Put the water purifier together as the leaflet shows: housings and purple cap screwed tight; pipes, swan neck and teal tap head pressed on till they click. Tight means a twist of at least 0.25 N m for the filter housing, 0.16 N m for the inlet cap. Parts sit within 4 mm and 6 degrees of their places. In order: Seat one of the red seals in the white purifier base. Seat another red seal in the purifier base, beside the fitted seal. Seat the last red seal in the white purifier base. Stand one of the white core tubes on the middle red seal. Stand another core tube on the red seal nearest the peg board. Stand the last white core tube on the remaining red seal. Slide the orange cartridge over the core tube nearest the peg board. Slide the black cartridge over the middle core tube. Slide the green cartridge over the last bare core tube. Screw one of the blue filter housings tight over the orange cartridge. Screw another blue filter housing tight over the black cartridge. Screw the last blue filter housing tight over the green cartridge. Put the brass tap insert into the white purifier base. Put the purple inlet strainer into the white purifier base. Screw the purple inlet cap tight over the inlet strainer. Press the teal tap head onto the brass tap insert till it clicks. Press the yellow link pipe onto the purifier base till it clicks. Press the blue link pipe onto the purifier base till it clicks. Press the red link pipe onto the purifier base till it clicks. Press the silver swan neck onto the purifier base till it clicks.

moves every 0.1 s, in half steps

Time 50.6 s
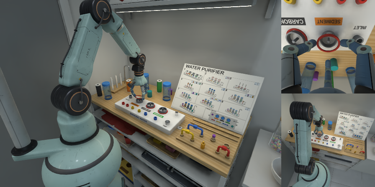C529 R493630479502600502469499595070t500459647i536521647m460523647e453502435

R498500502
hold
hold
R502504500502500498500
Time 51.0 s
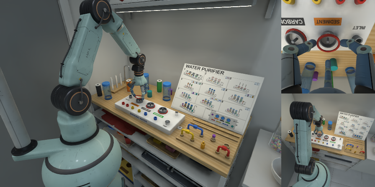C529 R493631479502600502469498595070t500459647i536521647m460523647e453502435

R502508500505500497500
R502512498505500495500
R502512498505500495500
R500510500
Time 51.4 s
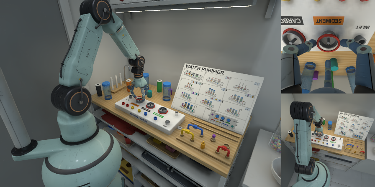C529 R494633479505600506469496595070t500459647i536521647m460523647e453502435

R500508500
R500508500
R500508500
R498506498
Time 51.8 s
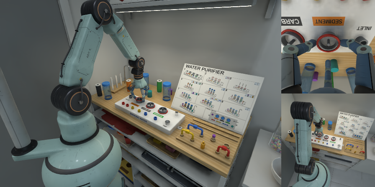C529 R494635479505600506469496595070t500459647i536521647m460523647e454503436

R497504495i498499500
R496504497505500497500i498499499
R496504497507500493500t500500499e490498490
R496504497510500490500i498498499
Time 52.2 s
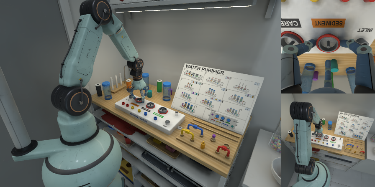C529 R493636479508599510469493595070t500458646i535521646m460523647e453502436

R498502498512500490500t500501499
R500500500507500493500
R502504502503500496500
Rt500501501i501500501
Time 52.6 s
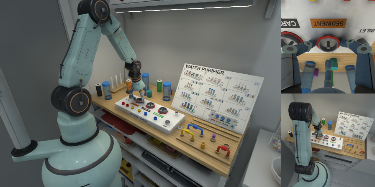C529 R493636479513598515468490594070t500458646i536520646m460523647e452502434

Rt500501502i501500501
hold
R500500500t500502502i499500501
Rt500501501
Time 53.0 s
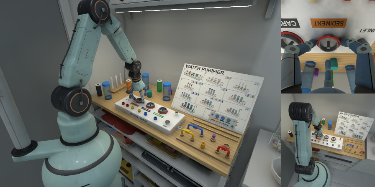C529 R493636479513598515468490594071t500459648i537521647m460523647e452502434

Rt500500499i499500500
R500498500t500498499i501500499m499501500
Rt500496499i503501499m497502500
R500496500t500496500i504502500m498501500
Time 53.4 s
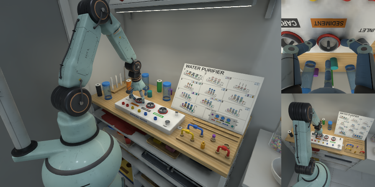C529 R493636479513598515468490594075t500456647i538522647m458524647e452502434

R500494500t500496500i504502500
R500490500t500496500i503502500
R500484500
R500478500t500498499
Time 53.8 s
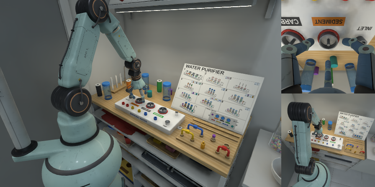C529 R493633479513598515468490594080t500452647i542524647m458524647e450500433

R500476500
R500478500
R500488500t500499500
R500496500
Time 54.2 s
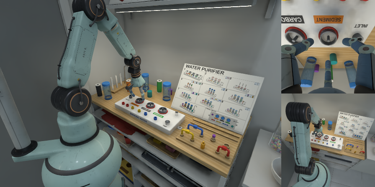C529 R493629479513598515468490594081t500451647i542524647m458524647e449499430

hold
hold
R493498507500502500500
R485494515500504502500
R474488525497508505500
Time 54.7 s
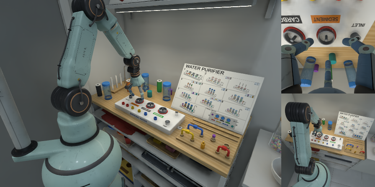C529 R492628480513598514470490595081t500451647i542524647m458524647e448498431

R465484534492514511500
R456482544489522514500
R453480550487526516500
R456480546489524514500
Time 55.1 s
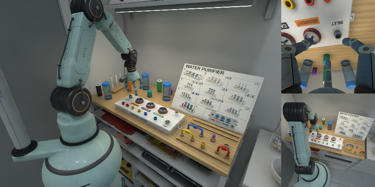C529 R482624489505600505485496599081t500451647i542524647m458524647e445500434

R462484537492518511500
R472488527495510507500
R482494517
R492498509
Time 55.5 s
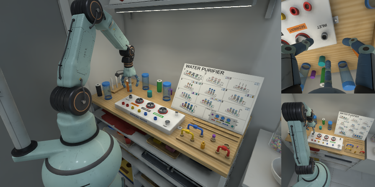C529 R476622496500600500494500600081t500451647i542524647m458524647e444502438

hold
R500500500
R500500500500502500500
hold
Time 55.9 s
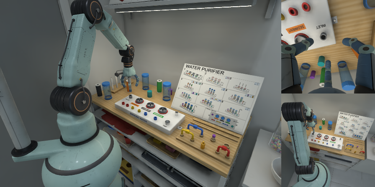C529 R476622496500600500495500600081t500451647i542524647m458524647e444502438

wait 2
Rt500495501i504503501m496503501
Rt500484502i514508502m487508502
Rt500476502i523513501m477513501
Rt500473499i524514499m476514499
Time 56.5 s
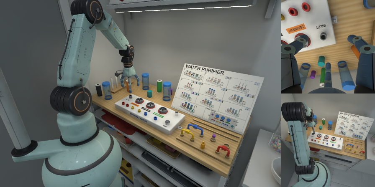C529 R476622496500600500495500600119t500432649i558534649m442534649e444502438

Ri517510498m483510498
Rt500490498i509505498
Rt500496499
hold
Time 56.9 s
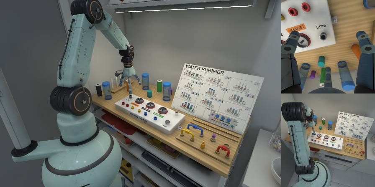C529 R476622496500600500495500600142t500418647i571541647m429541647e444502438

Rt500506500i495497500m505497500
R493496507t500513500i490494500m510494500
R482492517
R469486533500502500500t500509499i492495499m508495499
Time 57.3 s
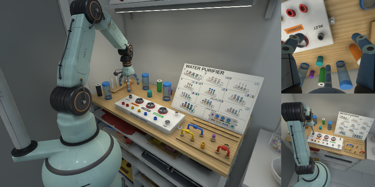C529 R473620498500600500495500600125t500430647i561535647m439535647e443502438

R454480546500506500500t500506499i491495499m509495499
R439476559500512502500t500505500i491495500m509495500
R429472569500516502500t500506500i490494500m510494500
R424472575500518500500t500507500i489494500m510494500
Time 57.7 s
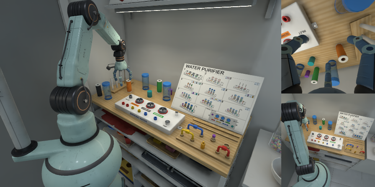C529 R459615512500600500505500600104t500437647i551529647m450529647e438503442

R421474578502518500500t500508500i490494500m510494500
R422480576502518502500t500508500i490494500m510494500
R424486575502516502500t500508500i490494500m510494500
R436494563502512500500t500508500i490494500m510494500
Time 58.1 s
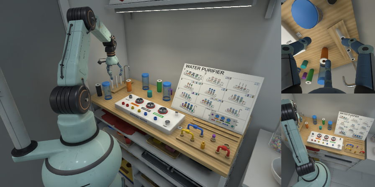C529 R443611529501600500518500598079t500447646i539522647m461522647e432509450

R447498549502508500500t500508500i489494500m510494500
R463500533t500510500i489494500m511494500
R478502520t500512500i489494500m511494500
Rt500512500i495497500m506497500
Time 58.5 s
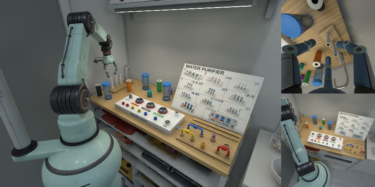C529 R436611536501600500520500598052t500459647i526515647m473516647e429514455

R498502502t500512500i495497500m505497500
Rt500512500m503498500
Rt500503499i494497498m506497498
Rt500513495i481489491m519489491
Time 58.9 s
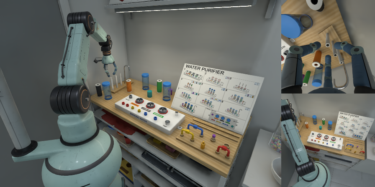C529 R435611536500600501520499598037t500470646i522512646m478513646e429514455

R500502500t500505500i496498500m504497500
R500512500t500507501i500500502m500500502
R500524500498502502500t500503500i497498500m503498500
R500534500t500501501i503502502m497502502
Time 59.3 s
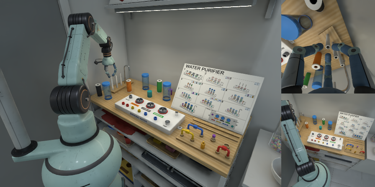C529 R435615536500600500521500598021t500478645i515508645m485508645e429515456

R502536500t500507498i491495496m509495496
R502532498t500514494i484491490m516491490
R500520500t500500501i504502501m496502501
R500510500t500495503i509505504m491505504
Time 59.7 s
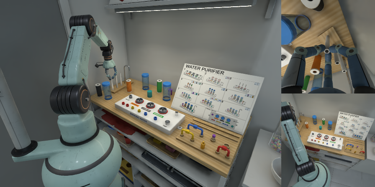C529 R436620535500600500521500598013t500483645i511507643m489507643e429517458

Rt500493504i512506506m488506506
Rt500497502i506504503m494504503
Rt500499500i502501501m498501501
Ri499500499m501500499
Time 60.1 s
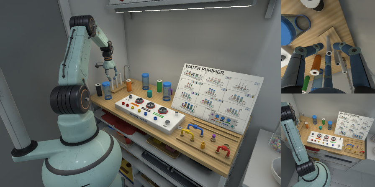C529 R436621535500600500521501598029t500478647i520511647m480511647e429517459

hold
hold
hold
Rt500505500i496498500m504498500
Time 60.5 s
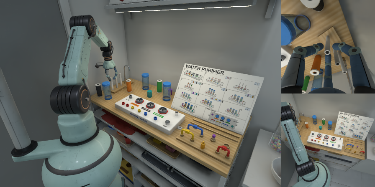C529 R436621535500600500521500598027t500478647i518511646m482511646e429517459

hold
Rt500505500i496498500m504498500
Rt500505500i496497500m504497500
Rt500505500i496497500m504497500
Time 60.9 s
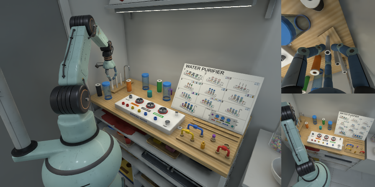C529 R436621535500600500521500598016t500485647i514508647m486508647e429517459

Rt500505500i496497500m504497500
Rt500505500i496497500m504498500
Rt500502499i497499499m503499499
Rt500505497i493496496m507496496
Rt500508495i490494493m510494493
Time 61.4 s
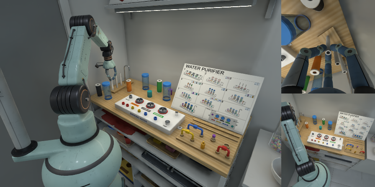C529 R436621535500600500521500598011t500487647i512507647m488507647e429517459

Ri491494494m509494494
hold
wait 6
R500498500
R500486500
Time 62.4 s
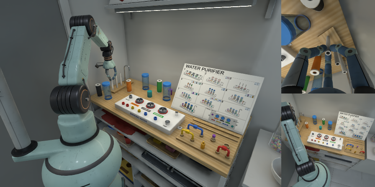C529 R436621535500600500521500598010t500488646i511507646m489507646e429517459

R500474500
R503462496500498500500
R508458489500496500500
R528464471500492500500
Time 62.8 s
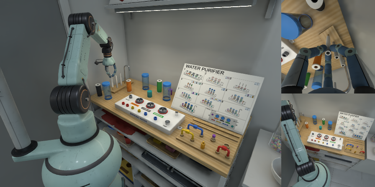C529 R436613535500600500520500598010t500488646i511507646m489507646e429514456

R551472449500488500500
R571482431498486500500
R582488418498482500500
R587490411498480500500
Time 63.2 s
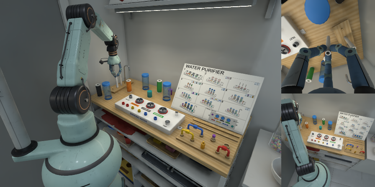C529 R451609520499600500509500600010t500488646i511507646m489507646e434505445

R587492411500478498500
R587496411498478498500
R587496413498478500500
R587496413498478500500
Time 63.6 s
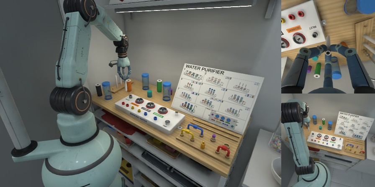C529 R469607501499600500492500600010t500488646i511507646m489507646e439498433

R589498410498480498500
R589500410498482498500
R589500410498482498500
R589500410498484498500
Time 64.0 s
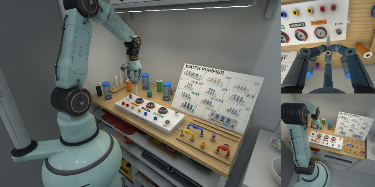C529 R488607481499600501478499597010t500488646i511507646m489507646e444495425

R587502411498486500500
R575502423498490500500
R562502437496494497500
R541502457496496497500
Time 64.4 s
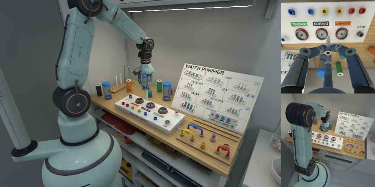C529 R505607464499600500470500595010t500488646i511507646m489507646e449494420

R526502475
R513502488
hold
hold
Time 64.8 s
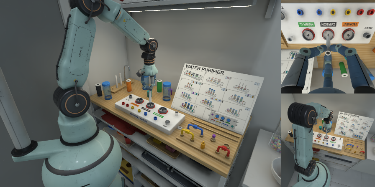C529 R508608460499600499469501595010t500488646i511507646m489507646e450494419

hold
R500502502
R502506502
R502510500i492495496m508494496
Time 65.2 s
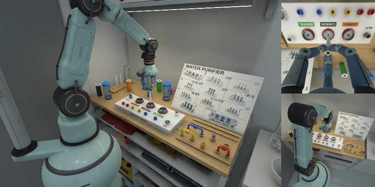C529 R508608460500600499469501595010t500488646i511507646m489507646e451494420

R502512500
R500512500
R500510500
R500510500
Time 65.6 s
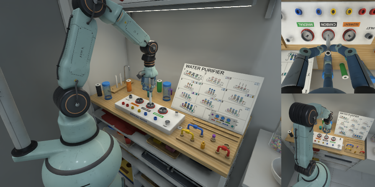C529 R508611460500600499469501595010t500488646i511507646m488507646e452495421

R500512500
R500512500
R500512500
R500510500
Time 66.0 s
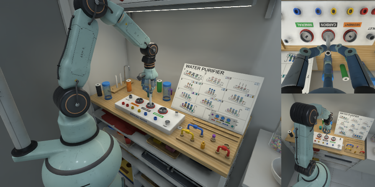C529 R508613460500600499469501595010t500488646i511507646m488507646e453496422

R500510500
R500512500
R500512500
R500510500
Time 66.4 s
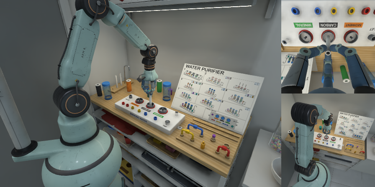C529 R508616461500600499469501595010t500488646i511507646m488507646e454497423

hold
hold
Rt500505498i495496498m506496497
R500500500t500501499i499499499m501499499
R500488500t500498500i501501500m499501500
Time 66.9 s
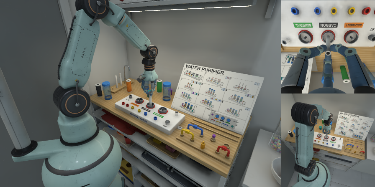C529 R508616461500600499469501595010t500487646i511507646m488507646e454497423

R500476502t500497500i503502500m497502500
R490464510502502500500t500493500i506503500m494503500
R476456526502506500500t500487500i511506500m489506500
R457460553500512500500t500490500i509505500m492505500
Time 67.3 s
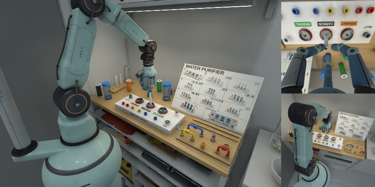C529 R506609463500600500471500596024t500480647i517510646m483510646e450495421

R440470576500516500500
R429486588500518500500
R426496595500518500500
R425502597502520502500
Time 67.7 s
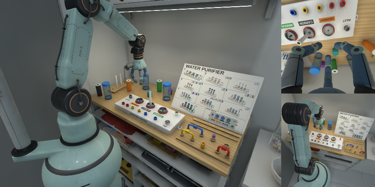C529 R492605482501600499484501599036t500474647i523513646m478513646e444495425

R426506595502520502500
R426508595502520502500
R425510597502520500500
R428510596502520500500
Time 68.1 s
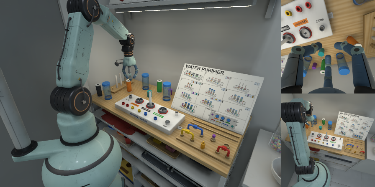C529 R476606503501600499499501600036t500474647i523513646m478513646e441500436

R426510595504520503500
R425512597504518503500
R428512596502514500500
R425512597502514500500
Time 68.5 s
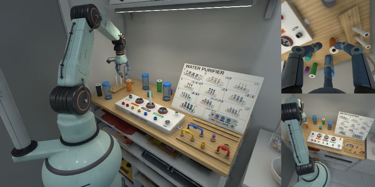C529 R459608524501600499513501599036t500474647i523513646m478513646e438508448

R428512594502512500500
R439510580502508502500
R450508565502506502500
R465506544
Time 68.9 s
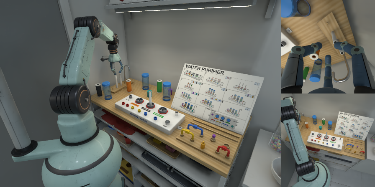C529 R446611542500600499520501598036t500474647i523513646m478513646e433520461

R480504527
R491500513
hold
hold
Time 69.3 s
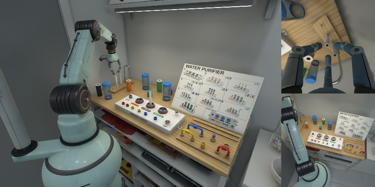C529 R443611546500600500520500598036t500474647i523513646m478513646e432523463

hold
R502510500t500505500i496498500m504498500
R502518498
R502526498t500505500i496498500m504498500
